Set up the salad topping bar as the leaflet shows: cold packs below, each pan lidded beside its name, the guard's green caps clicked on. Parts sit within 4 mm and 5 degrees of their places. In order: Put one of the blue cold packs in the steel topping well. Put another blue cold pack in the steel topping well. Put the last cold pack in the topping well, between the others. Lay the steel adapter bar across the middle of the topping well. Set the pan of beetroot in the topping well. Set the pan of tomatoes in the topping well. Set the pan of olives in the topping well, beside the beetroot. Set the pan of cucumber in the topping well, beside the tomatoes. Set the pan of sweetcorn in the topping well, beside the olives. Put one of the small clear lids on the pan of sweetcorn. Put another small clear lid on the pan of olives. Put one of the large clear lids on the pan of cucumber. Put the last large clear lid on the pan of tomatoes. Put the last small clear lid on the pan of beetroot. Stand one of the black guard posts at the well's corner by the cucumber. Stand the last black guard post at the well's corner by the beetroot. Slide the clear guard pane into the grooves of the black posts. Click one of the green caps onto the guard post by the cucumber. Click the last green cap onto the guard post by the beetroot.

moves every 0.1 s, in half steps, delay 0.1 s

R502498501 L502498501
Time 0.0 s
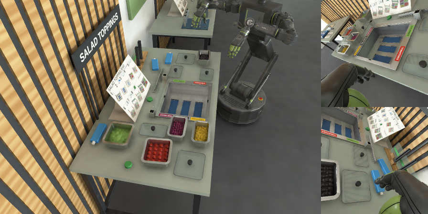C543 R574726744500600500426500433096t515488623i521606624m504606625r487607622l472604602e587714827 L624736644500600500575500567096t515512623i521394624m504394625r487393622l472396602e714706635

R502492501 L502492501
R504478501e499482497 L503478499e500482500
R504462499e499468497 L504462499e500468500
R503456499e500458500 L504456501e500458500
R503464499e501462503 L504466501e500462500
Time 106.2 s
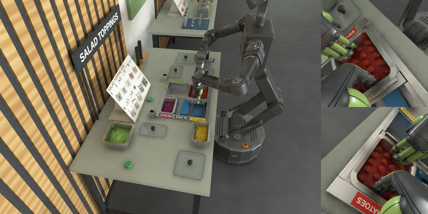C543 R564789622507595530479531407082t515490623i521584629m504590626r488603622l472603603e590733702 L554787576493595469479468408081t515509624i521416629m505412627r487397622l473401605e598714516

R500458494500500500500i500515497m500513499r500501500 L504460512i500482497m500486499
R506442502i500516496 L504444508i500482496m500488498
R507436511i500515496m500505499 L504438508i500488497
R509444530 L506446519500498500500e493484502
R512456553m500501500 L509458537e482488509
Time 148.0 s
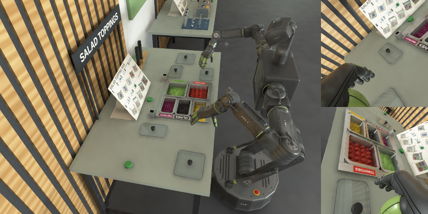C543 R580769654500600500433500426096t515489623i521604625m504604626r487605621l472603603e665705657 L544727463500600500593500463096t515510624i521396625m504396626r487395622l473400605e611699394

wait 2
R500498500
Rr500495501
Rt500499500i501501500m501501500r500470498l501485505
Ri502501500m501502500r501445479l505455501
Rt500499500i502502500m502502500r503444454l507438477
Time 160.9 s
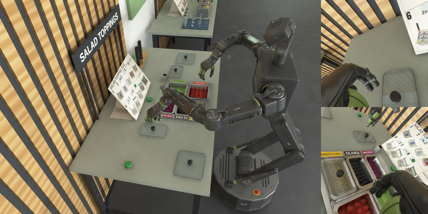C543 R568747589500600499408500461047t514516625i524577625m507577625r490540566l479539559e638714655 L476765507501600501596499529044t515483624i524424625m506424625r490460566l479461560e553716455

R537452584501528498500 L489508503
R537456584501530498500
R537456584502532501500
R535458579502530501500
R531462570500528500500
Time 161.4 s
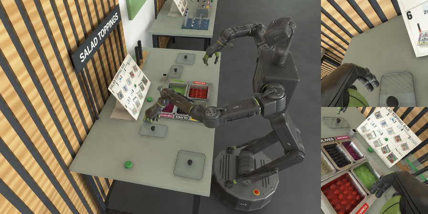C543 R578735613500600499401500489047t514516625i524577625m507577625r490540566l479539559e663702657 L473767509500600500595500532044t515483624i524424625m506424625r490460566l479461560e553717461

R525468557501524498500
R520476542503520499500
R512484527502514501500
R507492511
hold
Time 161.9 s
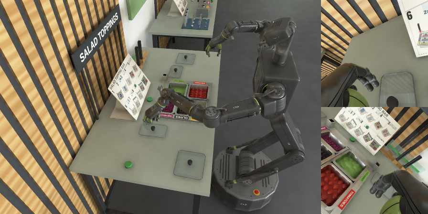C543 R583729625500600500400500507047t514516625i524577625m507577625r490540566l479539559e675697655 L473767509500600500595500532044t515483624i524424625m506424625r490460566l479461560e553717461

R503498497
hold
hold
L503498499
R501496496
R502496494 L501496496
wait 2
L503498499
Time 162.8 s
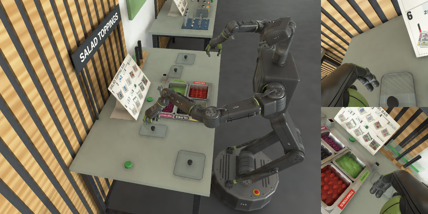C543 R583729625500600500400500507047t514516625i524577625m507577625r490540566l479539559e676697655 L473767508500600500595500532044t515483624i524424625m506424625r490460566l479461560e553717461

L503500499
L502514501
L500536506
L502554507499500502500
L503564505
L502556501
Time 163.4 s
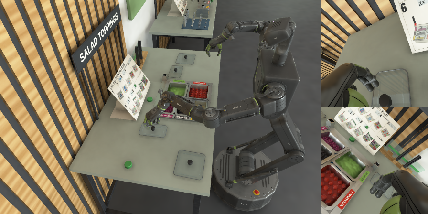C543 R583729625500600500400500507047t514516625i524577625m507577625r490540566l479539559e676697655 L473776510500600500595500532044t515483624i524424625m506424625r490460566l479461560e553720463

L503542499
L501524496
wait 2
Lt500498500i500502500m500502500
Lt500495500i500505500m500505500
hold
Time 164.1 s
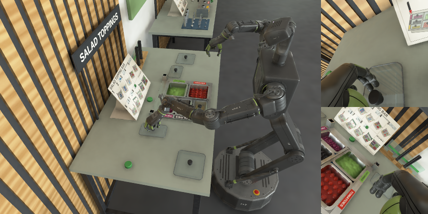C543 R583729625500600500400500507047t514516625i524577625m507577625r490540566l479539559e676697655 L473784510499600500595501532044t515483624i524424625m506424625r490460566l479461560e554725466

Li500505500m500505500
Lt500497500i500505500m500505500
Lt500497500m500505500
Lt500497500i500505500m500505500
Lt500496500i500505500m500505500
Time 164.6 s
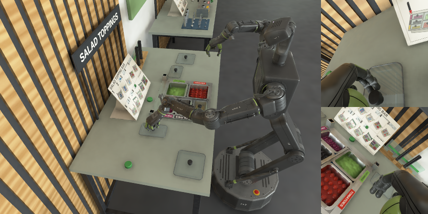C543 R583729625500600500400500507047t514516625i524577625m507577625r490540566l479539559e676697655 L473784510499600500595501532030t515477624i524432625m506432625r490460566l479461560e554725466

Lt500496500m500505500
Lt500496500i500505500m500505500
Lt500501500i500505500m500500499
Li500505500m500499499
Lt500494499i500501499m500504499
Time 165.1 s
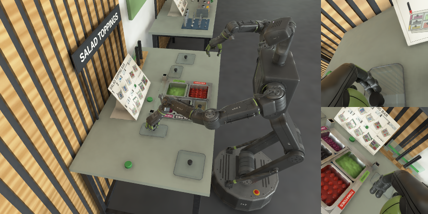C543 R583729625500600500400500507047t514516625i524577625m507577625r490540566l479539559e676697655 L473784510499600500595501532023t515475625i524438626m506436626r490460566l479461560e554725466

Lt501486497i499503498m500507498r500500497l500500497
Lt501488498i499501499m500506499
L503486499i499503499r500500497
L503470499t501489497i499504499m500506498r500500497l501500497
L503456497500504500500t501488497i499505498m500507497
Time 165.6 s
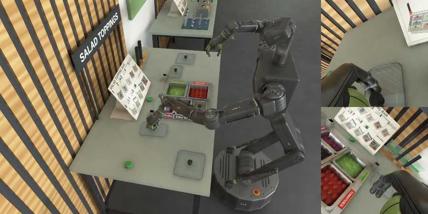C543 R583729625500600500400500507047t514516625i524577625m507577625r490540566l479539559e676697655 L473782510499600500595501532021t515474624i523438625m506437626r490460563l479461557e554725465

L507452498500510500500t501487497m500508497r500500497e494472481
L516454503500520500500t501486496i499506498m499509496r500499497l500500498e498476470
L523456506500530500500t500484496i499507498l500500498
L532464513501534498500t500483495m499510496r500499497l500499498
L535468520503536499500l500499498
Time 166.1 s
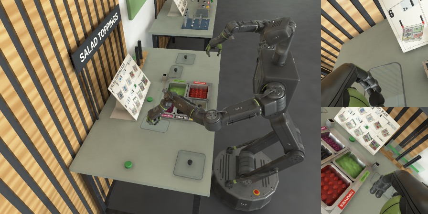C543 R583729625500600500400500507047t514516625i524577625m507577625r490540566l479539559e676696655 L477771512499600500599501515020t516473624i523438625m506437625r490460559l479460553e554720458

L538474525502538501500r500499498
L541480529500536500500l500499499
L544486534501536498500
L546490539501536498500r500499499l500499499
L549494542500536500500e500494494
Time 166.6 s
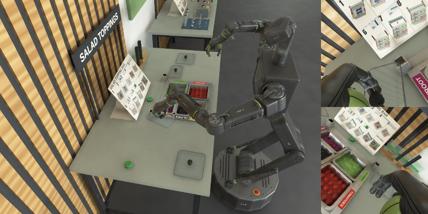C543 R583729625500600500400500507047t514516625i524577625m507577625r490540566l479539559e676697655 L488766520500600500598500480020t516473624i523438625m506437625r490459557l478459551e555718450

L550498546502536501500
L552502547503538499500
L553506549501538498500
L553506549500536500500
L555508550500536500500
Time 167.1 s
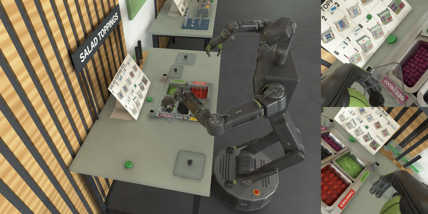C543 R583729625500600500400500507047t514516625i524577625m507577625r490540566l479539559e676697655 L501767533500600500585500448020t516473624i523438625m506437625r490458556l478458551e555719450

L553510549502536501500
L551510549503536499500
L549508548501536498500
L548508546500536500500
L547506543500536500500t499484496r499499500e497502522
